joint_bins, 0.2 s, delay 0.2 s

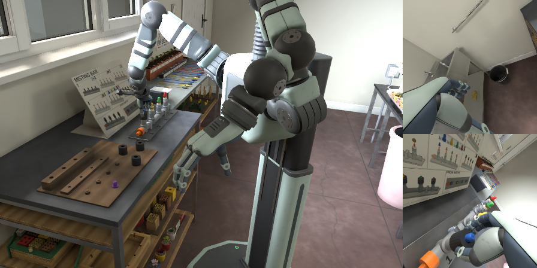R joints 134 23 -28 117 32 -10 81, 276 -535 110, 0 0 -100, -54 -84 0, 27, tips 12 19 104, 19 60 105, 5 58 105, -9 37 47. L joints 160 -14 -62 125 -56 -16 -18, 407 353 344, 0 0 -100, -100 0 0, 81, tips 13 10 103, 18 -89 104, 3 -89 105, -11 -90 102. Torso joints 709. Base. Camera 631 789 662, -40 -81 -43, -91 42 5

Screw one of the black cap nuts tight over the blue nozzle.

120 148 136 89 143 69 171 39 128 128 128 128 128 128 128 128 128 128 128 128 128 128 128 128 128 128 128 255 128 128 128 128 128 128 128 128 128 128 128 128 128 128 128 128
